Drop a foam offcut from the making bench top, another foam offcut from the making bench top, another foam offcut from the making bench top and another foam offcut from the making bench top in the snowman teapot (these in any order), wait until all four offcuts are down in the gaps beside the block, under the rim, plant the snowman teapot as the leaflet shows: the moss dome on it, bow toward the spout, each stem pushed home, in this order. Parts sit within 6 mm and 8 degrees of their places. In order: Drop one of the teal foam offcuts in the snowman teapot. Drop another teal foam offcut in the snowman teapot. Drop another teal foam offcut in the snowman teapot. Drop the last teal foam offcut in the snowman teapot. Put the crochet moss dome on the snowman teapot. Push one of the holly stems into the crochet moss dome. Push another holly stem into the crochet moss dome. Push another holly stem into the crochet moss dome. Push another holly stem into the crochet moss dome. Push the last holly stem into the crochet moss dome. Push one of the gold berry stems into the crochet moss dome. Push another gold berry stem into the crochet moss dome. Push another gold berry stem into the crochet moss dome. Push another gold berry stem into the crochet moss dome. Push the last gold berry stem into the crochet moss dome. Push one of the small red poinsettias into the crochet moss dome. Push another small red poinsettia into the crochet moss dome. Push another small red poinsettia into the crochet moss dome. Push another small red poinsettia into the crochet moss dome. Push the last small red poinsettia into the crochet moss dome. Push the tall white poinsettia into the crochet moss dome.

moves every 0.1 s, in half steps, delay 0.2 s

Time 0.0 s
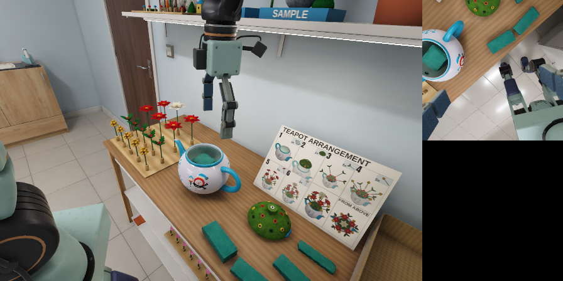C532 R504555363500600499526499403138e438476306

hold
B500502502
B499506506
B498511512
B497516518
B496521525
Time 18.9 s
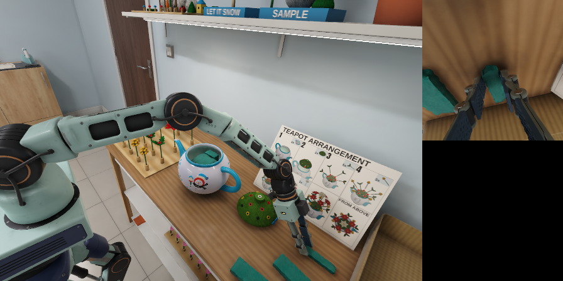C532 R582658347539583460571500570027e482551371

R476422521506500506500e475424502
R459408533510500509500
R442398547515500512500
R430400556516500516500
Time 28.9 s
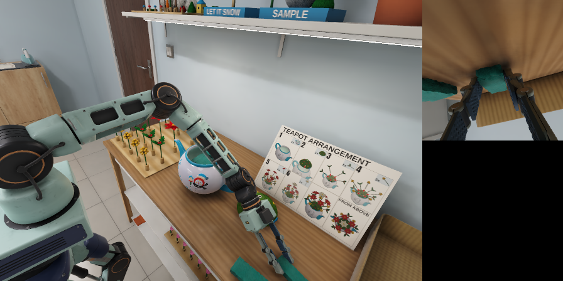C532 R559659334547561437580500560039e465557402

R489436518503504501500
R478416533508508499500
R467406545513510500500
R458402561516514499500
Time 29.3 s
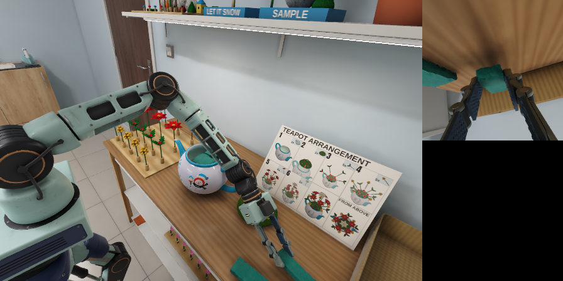C532 R558649336546562437581499559039e463547402

R450404570520518497500
R443408579524520496500
R440416582527522497500
R437420587530524496500e436418475
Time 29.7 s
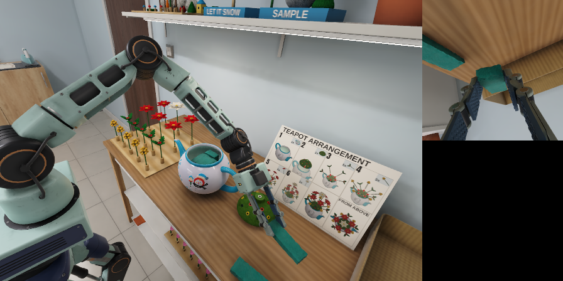C532 R549629349542569441586491550039e453524400

R435428588532526495500
R430432592534530495500
R428436593537530496500
R427440595539532497500
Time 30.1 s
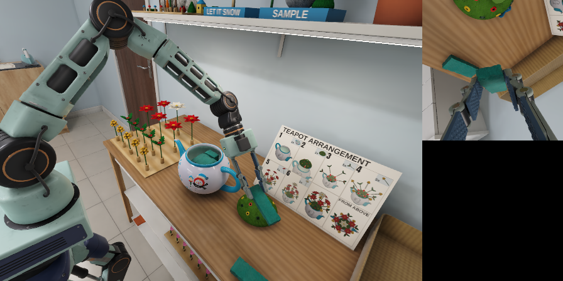C532 R535611368537579451592477532039e438505395

R427444595542536498500
R424450598546540499500
R422456599549542502500e452462459
R420466598554548504500
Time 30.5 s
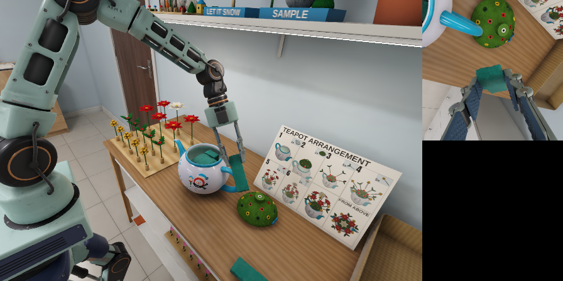C532 R520598389530590468595468500039e426492386

R422476593558552508500
R431488577556548510500
R447498561549542513500
R465504540536532511500
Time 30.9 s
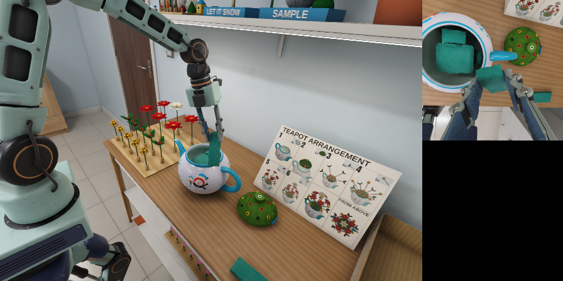C532 R503590409523597496587477457039e416484376

R479506524524520509500
R491504510512510504500
hold
hold
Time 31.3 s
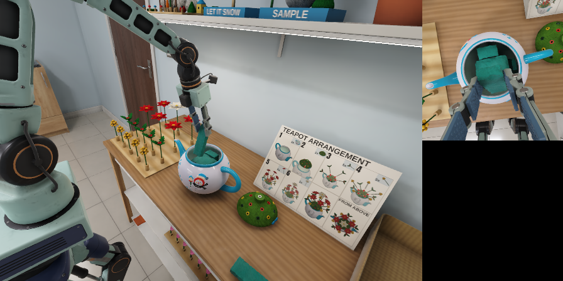C532 R494591419519596519575498433039e414481369

hold
R501506502499498503500
R501512504
R503520503495500504500
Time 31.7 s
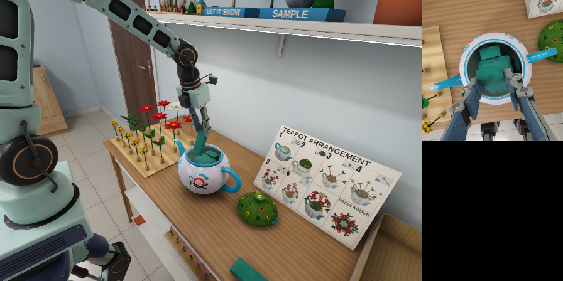C532 R494591419519596520574500432039e414481368

R501524502494500506500
R500530500496500506500
R496536495497500503500
R490540489
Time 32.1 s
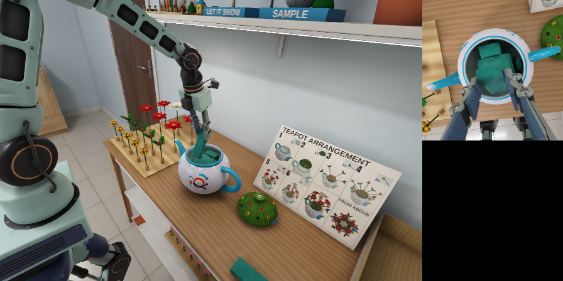C532 R494595420515597517574500433039e416483373

R487542486
R486544484
R485548482
R485546482
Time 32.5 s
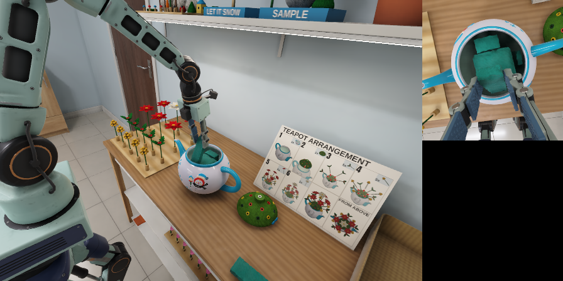C532 R492604417514598516574500433039e418484375

R486542484
R490530489
R494520494
R497510497
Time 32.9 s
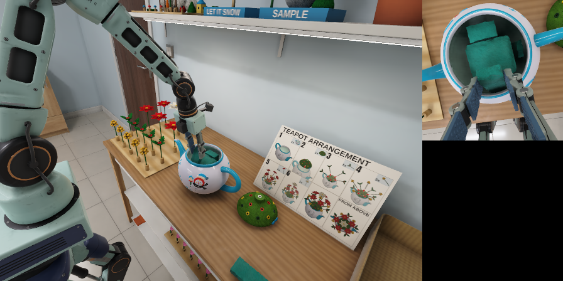C532 R489614414514598516574500433039e421485376

R499502498
hold
hold
R500500500500500500540
R500500500500500500540
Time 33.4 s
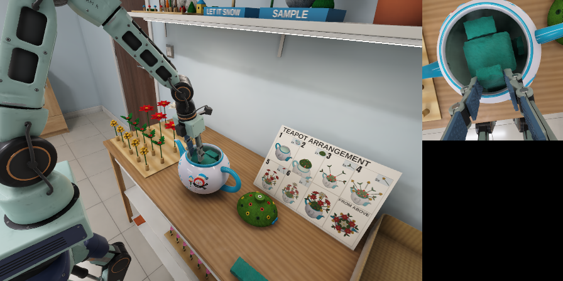C532 R488616413514598516574500433039e421486377

R500500500500500500538
hold
hold
hold
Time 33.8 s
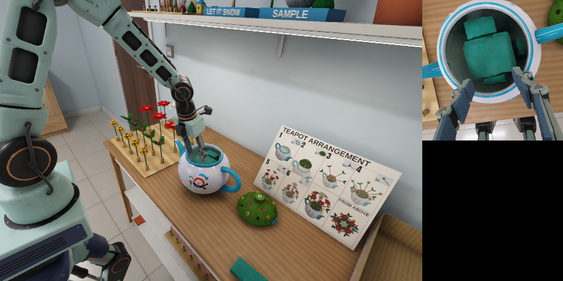C532 R488616413514598516574500433073e421486377

R500498500
R500488500
R499478498500502500500e484494497
R501466491498506501500
R505458483496514499500
